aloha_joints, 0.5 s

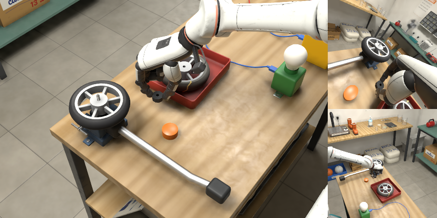R joints 8 13 105 25 42 -70, 665 9 77, 0 0 -100, 89 45 0, 10, tips 21 45 176, 22 90 178, 9 63 90, -14 60 80, -31 59 73. Torso joints 421. Camera 171 565 878, 42 -49 -76, -77 -64 -1
[0.141, 0.231, 1.828, 0.440, 0.728, -1.226, 0.07, 0.021, 0.045, 0.176, 0.022, 0.090, 0.178, 0.009, 0.063, 0.090, -0.014, 0.060, 0.080, -0.031, 0.059, 0.073, 0.421]

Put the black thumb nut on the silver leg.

[0.043, 0.224, 1.600, 0.185, 0.921, -0.973, 0.00, 0.023, 0.061, 0.171, 0.024, 0.075, 0.173, 0.009, 0.062, 0.090, -0.015, 0.061, 0.080, -0.031, 0.059, 0.073, 0.421]
